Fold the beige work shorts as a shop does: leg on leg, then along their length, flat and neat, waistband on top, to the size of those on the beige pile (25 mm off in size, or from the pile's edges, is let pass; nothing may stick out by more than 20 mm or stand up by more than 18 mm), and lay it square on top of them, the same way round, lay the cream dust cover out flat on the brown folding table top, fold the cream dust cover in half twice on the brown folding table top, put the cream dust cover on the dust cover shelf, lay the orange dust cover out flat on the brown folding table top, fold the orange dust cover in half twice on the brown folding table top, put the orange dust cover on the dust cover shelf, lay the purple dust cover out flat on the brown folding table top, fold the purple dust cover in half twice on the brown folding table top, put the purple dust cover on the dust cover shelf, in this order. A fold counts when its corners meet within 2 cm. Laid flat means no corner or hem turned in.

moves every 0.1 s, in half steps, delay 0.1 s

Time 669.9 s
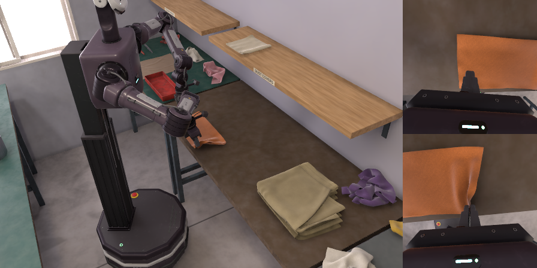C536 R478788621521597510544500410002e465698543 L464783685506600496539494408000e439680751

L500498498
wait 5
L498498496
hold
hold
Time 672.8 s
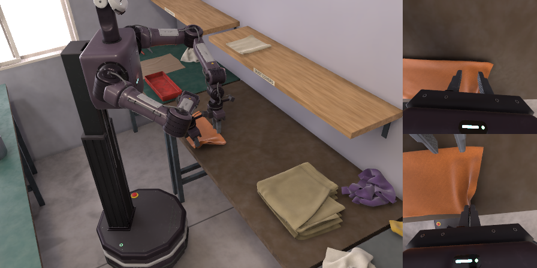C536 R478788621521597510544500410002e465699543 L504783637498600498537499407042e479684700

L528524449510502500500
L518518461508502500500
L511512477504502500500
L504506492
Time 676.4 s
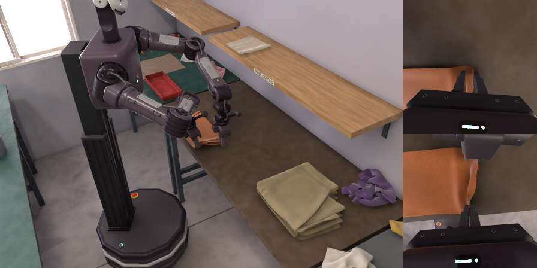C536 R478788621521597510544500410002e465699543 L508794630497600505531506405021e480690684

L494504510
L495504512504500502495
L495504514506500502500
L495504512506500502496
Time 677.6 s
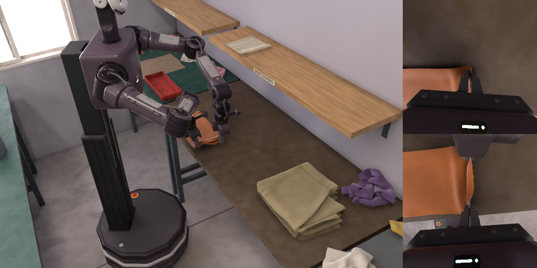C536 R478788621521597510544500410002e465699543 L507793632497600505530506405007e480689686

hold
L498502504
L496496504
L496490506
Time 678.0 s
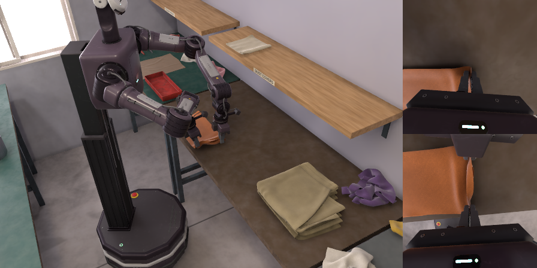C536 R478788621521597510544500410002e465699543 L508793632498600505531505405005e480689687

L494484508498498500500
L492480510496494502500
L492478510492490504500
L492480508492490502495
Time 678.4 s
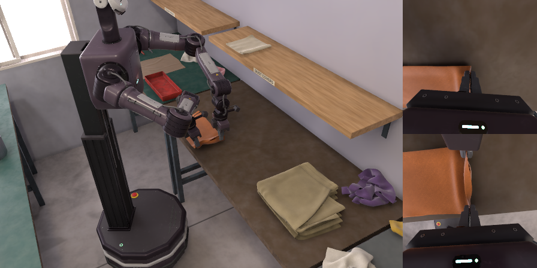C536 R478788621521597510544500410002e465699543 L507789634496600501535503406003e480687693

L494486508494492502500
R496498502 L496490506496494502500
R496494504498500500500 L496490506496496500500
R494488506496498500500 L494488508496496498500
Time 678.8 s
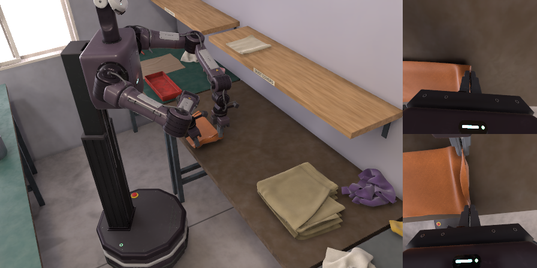C536 R478788621521597509544499410002e465699544 L506787635495600497539500408002e479687698

R492482510494498500500 L493486512496496498500
R491480514494500502500 L493484512496496500500
R489480515494500502500e518482531 L493484512496494500500
R491484512494498500500e519474529 L492486510496496500500
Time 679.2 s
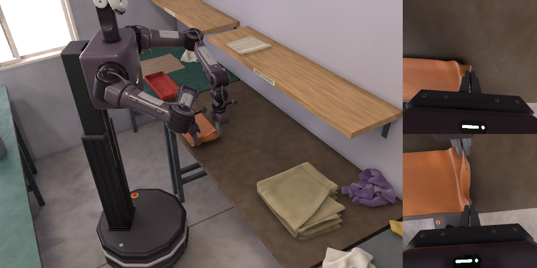C536 R476784624520598506544496410002e468696549 L505784638496600494543496410002e478686703

R494488508e513480521 L496490508496498500500
Re507486512 L496494504
R496498500
hold
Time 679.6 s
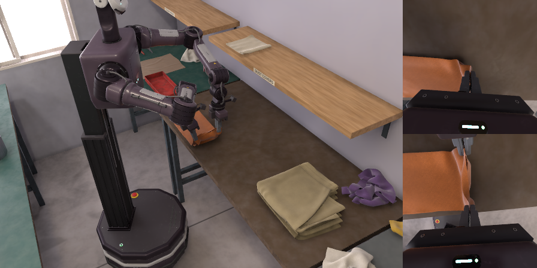C536 R476782625520598504545495411002e470693553 L504782639496600492543495410002e477685706

hold
L498498500
R496496500
R494490504498496500500 L496490506498498498500
R494484508496492498500e511478519 L494482510496498496500
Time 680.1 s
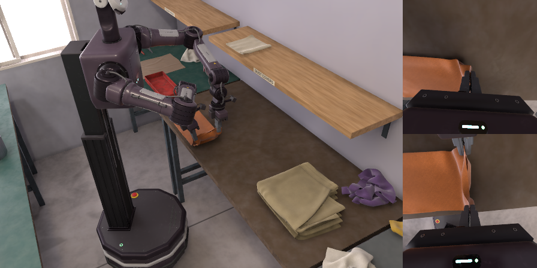C536 R476782625520598504545495411002e471693553 L504782639496600492543495410002e477685707

R492480510494492498500e515470525 L495478514494500496500
R492480510494492500500e511474521 L495480514494500496500e493486528
R494488504e507484512 L496488508496500498500
R498496500500498500500
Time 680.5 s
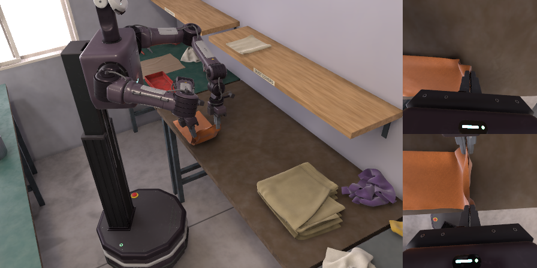C536 R475778628520598502551491414002e473687558 L503778642499599488544490411002e475682713

R498500496
hold
hold
L498498500 B497505500
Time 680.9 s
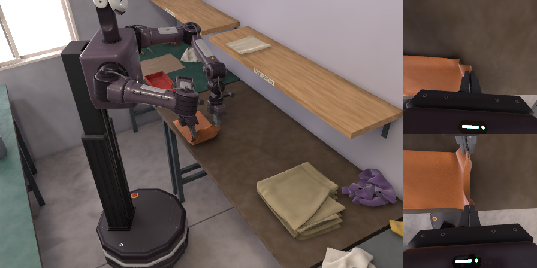C536 R475778627520598502551491414002e473687558 L503778642498599488543490411002e475682713

B492515500
B485528500
B478539500
B474546500
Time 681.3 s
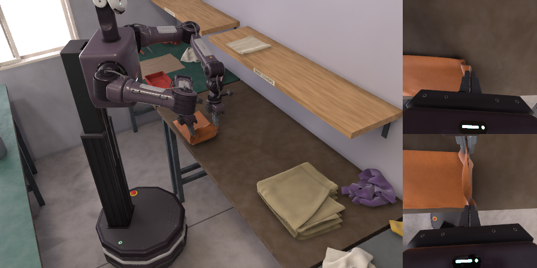C536 R471778635520598503551492414002e468687569 L499778650498599488543490410002e470682725

B473549500
B474547500
B478541500
R502502494500500500500 B483531500
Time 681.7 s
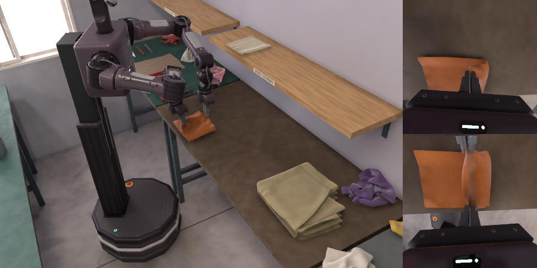C536 R460778659520598502551491415002e457687590 L488778673498599487543489411002e459682746

R500500492 B490518500
hold
R500500492
hold
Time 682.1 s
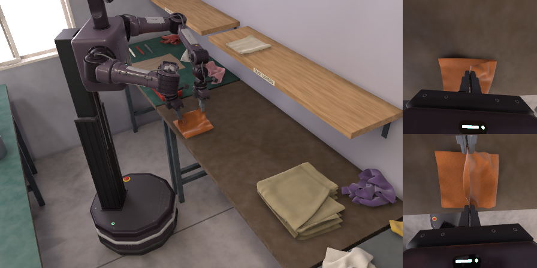C536 R457778665521598502551491415002e455687595 L485778680498599487544489411002e457682750

hold
hold
hold
hold
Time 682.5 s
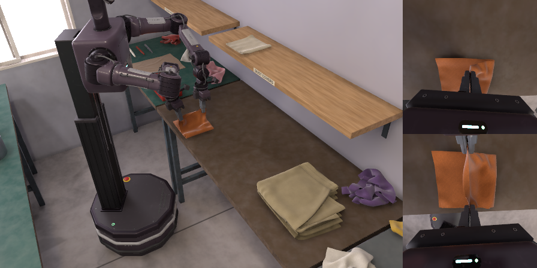C536 R457778665520598502551491415002e455687595 L485778679498599488543490411002e457682750

hold
hold
hold
hold
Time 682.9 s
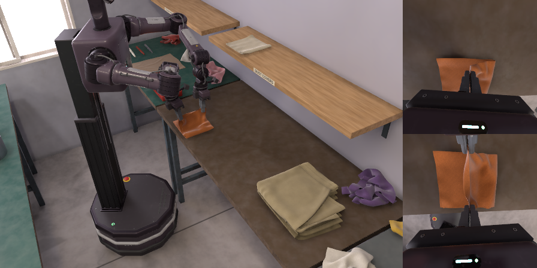C536 R457778665520598502551491415002e455687595 L485778679498599488543490411002e457682750

hold
R496502504498500498500 L496502504498500498500
R494506506496500498500e505492526 L496506508496500496500
R490512510494500498500e508486538 L495510514492500496500
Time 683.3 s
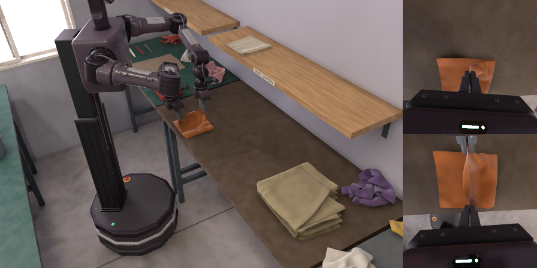C536 R456779665521598501551490415002e456687598 L485779680499599487543488411002e456683752

R489514515492500496500e506492548 L495514516490500494500
R489516515492500496500e504496548 L495516518490500494500
R489516513492500496500e502496548 L495516518490500494500
R489516513492500496500e500498548 L497514518492500494500
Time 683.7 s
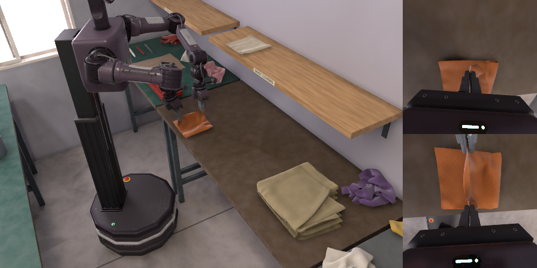C536 R455782668523597496551485415002e457685606 L484782683502598480543482411002e453684758

R487516513492500496500e498500548 L497514518494498494500
R487516513494500498500e496506540 L495516518494498496500
R487516513494500498500e494512536 L495516518494500496500
R487516511494500498500e494514532 L497514518494500496500
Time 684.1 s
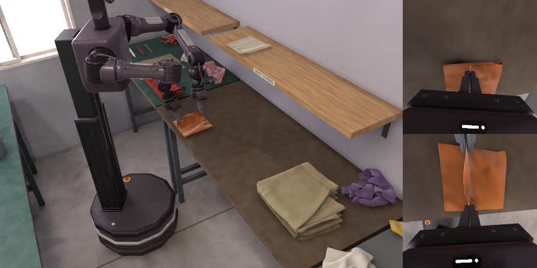C536 R454785672526596491550478416002e456685617 L483786687505597475543475413002e449686764

R487516511496500498500e493512528 L497514518496500496500
R488512507 L499510514498500496500
R490506502498500500500 L502504508
R492504498 L504500504
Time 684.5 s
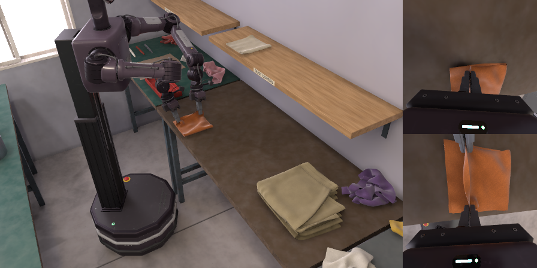C536 R452789675528595488550475417002e455688623 L481789691506596471542472414002e445688768

L504498502500498498500
hold
hold
R492500498 L504498504500500498500
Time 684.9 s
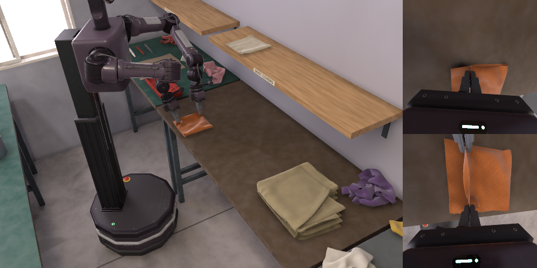C536 R452789675529595488550474417002e455688624 L481790691506596471542471414002e445688769

R490502500 L502498506
R490504504 L500500508
R490504506 L498500510
R488504507 L496500510498500498500
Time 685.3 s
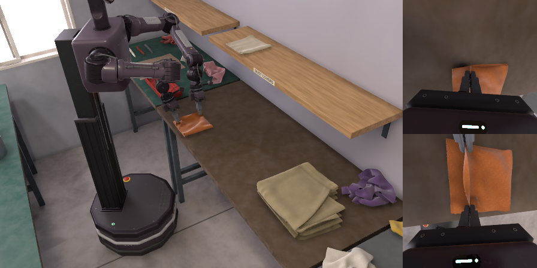C536 R452790676529595488550474417002e454689625 L481790692506595471542471414002e444688770

R488504507 L496502508
R490504504 L498500506
R494502502 L500498504500498498500
L502498502
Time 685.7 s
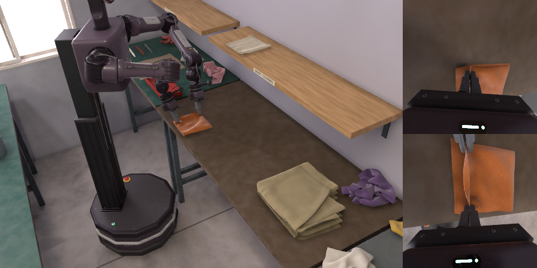C536 R451791678528595488550474417002e454690627 L479791694507595470541470414003e442688772

hold
hold
R496500498500500500506 L502496500500500498514
L502496500500500498506
hold
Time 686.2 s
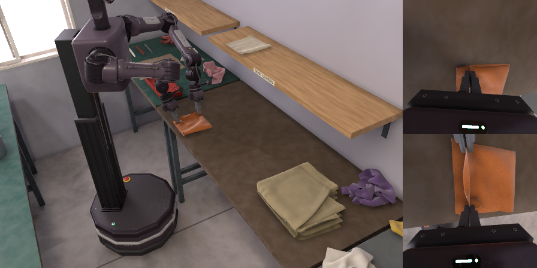C536 R451791678529595488550474417002e453690627 L480791694508595469542469415003e442688772

hold
hold
R498498498
R498498498500500500507 L496498500500500500507
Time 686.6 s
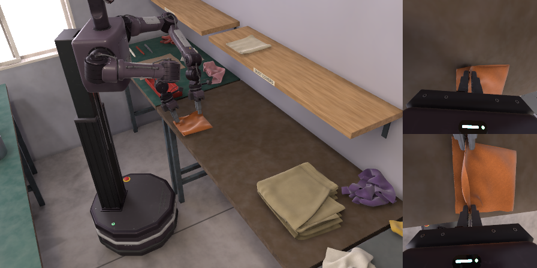C536 R450791678528595487550474417007e453690627 L480791694508595469542469415007e442688772

R496496500 L496496502
R496494504500500500506 L494496502500500500514
R494494506 L494494504
R494496504500500500507 L496494506500500500512
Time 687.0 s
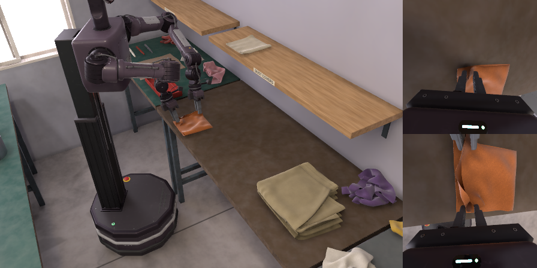C536 R450790679528595487550474417020e453690628 L479790695508595469542469415021e441688773

R494496502 L496494504
R496496502500500500507 L496494502500500500507
R496496504 L496494504
R494496504 L494496504
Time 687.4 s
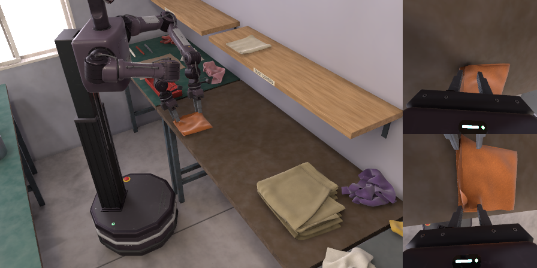C536 R449790680528595487550474417034e453690629 L479789696508595469542469415034e440687774

R494494502 L494496504
R494492502502500502500 L494492504
R496486502506500504500 L496486504
R498478500512500505500 L496480502
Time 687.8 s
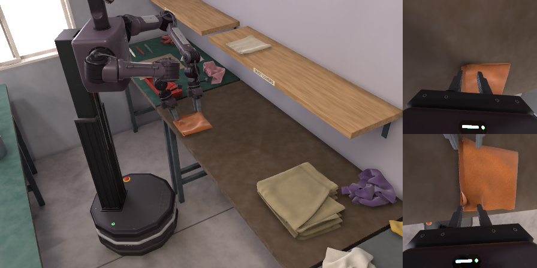C536 R448788681526596489550477417034e453689628 L478787698508595469542469415034e439686776

R498470500518500507500 L496472500502500500500
R500470496520500509509 L500468500506500502515
R505476488518500509500 L506472496512500505500
R511484481516500507516 L508482492521500511526
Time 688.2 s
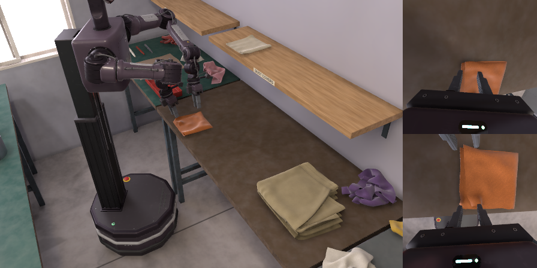C536 R449782681521598503551492415034e456686614 L479781698506596474542474413034e440684775

R513490477514500505500 L511488489525500513500
R511494481510500504500 L510490490523500513500
R507496488 L504492494516500509500
R502498494502500500500 L500494498510500504500
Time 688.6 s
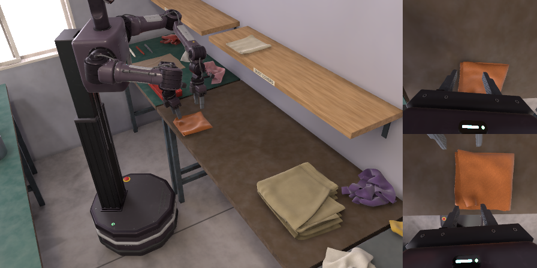C536 R452781677518598510551500414050e457685604 L481780696498599488544490411060e449682765

hold
hold
hold
hold
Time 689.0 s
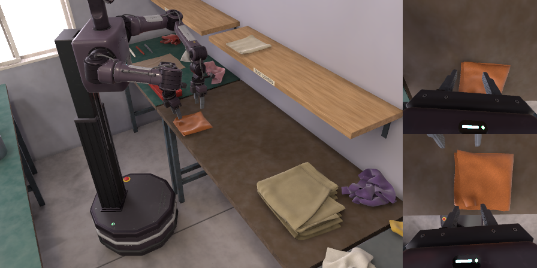C536 R452781677518598511551500414050e456685603 L481779696497600491544493410060e451682762

hold
hold
R498498496 L498500496
hold
hold
